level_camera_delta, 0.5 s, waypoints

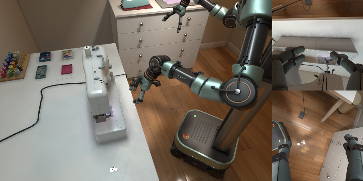R 257 596 1268, -43 90 -7, -61 -23 76, 126, tips 0 -75 146, 12 74 147, -12 74 147. L -13 658 617, -48 87 5, 12 12 -99, 59, tips 0 38 138, 12 -38 139, -12 -38 139. Camera 1540, 0 71 70, 100 0 0

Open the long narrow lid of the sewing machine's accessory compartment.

R500500500500500500500 L481513500457569520501t500501500i500500500m500500500
